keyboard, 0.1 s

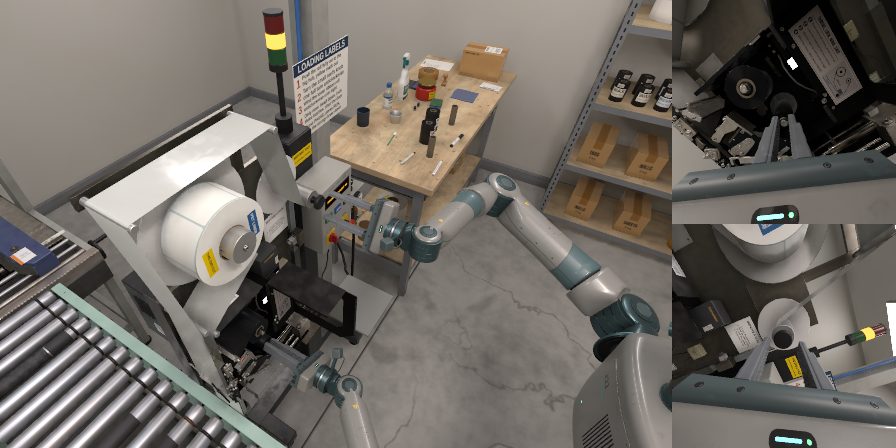R -13 682 785, -85 1 53, 26 -86 43, 51. L -189 1047 596, -85 0 53, 47 48 74, 17. Base. Camera 2043, 0 69 73, 100 0 0

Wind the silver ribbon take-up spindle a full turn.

R> d6 f2 k3 j1 x40 L> i10 l7 x17
